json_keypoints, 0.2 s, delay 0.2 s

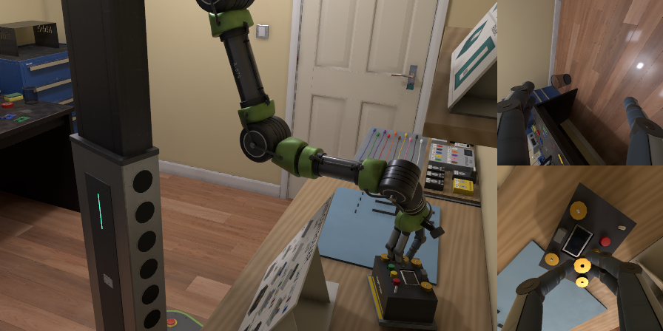R 203 -716 975, 1 0 -100, -96 28 -1, 15, tips 0 -15 144, 12 16 146, -12 17 147. L 216 647 918, 54 41 -74, -62 -40 -67, 126, tips 0 75 145, 12 -74 147, -12 -74 147. Base. Camera -751 -1027 1620, 69 59 -41, 66 -75 3
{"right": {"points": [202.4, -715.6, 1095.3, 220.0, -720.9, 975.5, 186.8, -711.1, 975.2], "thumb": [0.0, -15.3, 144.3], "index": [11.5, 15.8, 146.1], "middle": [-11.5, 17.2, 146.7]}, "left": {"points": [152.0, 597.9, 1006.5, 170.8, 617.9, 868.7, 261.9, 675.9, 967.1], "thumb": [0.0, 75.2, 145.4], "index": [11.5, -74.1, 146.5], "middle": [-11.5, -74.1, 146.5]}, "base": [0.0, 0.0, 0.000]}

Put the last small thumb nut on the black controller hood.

{"right": {"points": [125.2, -736.2, 1095.7, 135.4, -739.3, 975.8, 115.9, -733.6, 975.7], "thumb": [0.0, -2.3, 139.3], "index": [11.5, 5.2, 142.5], "middle": [-11.5, 3.8, 142.0]}, "left": {"points": [151.7, 597.8, 1006.7, 170.5, 617.7, 868.9, 261.6, 675.8, 967.2]}, "base": [0.1, 0.0, 0.000]}
